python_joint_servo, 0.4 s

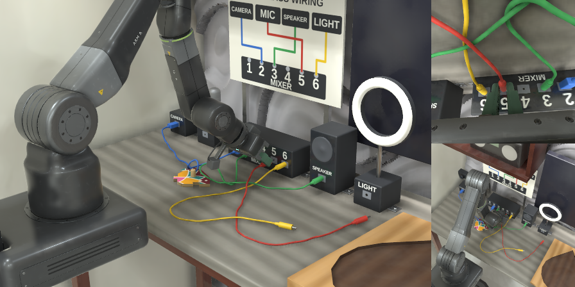R joints -8 57 107 12 -30 -5, 601 -10 44, 72 0 -69, -1 100 -1, 11. Torso joints 467. Base. Camera -447 -1090 679, 59 72 -36, 76 -65 -3
arm.servo_j([-0.141, 0.995, 1.863, 0.202, -0.525, -0.086])
arm.gripper.move(0.011)
torso.move(0.467)
base.move(0.000, 0.000, 0.000)

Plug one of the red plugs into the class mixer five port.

arm.servo_j([-0.134, 1.004, 1.801, 0.207, -0.475, -0.102])
arm.gripper.move(0.000)
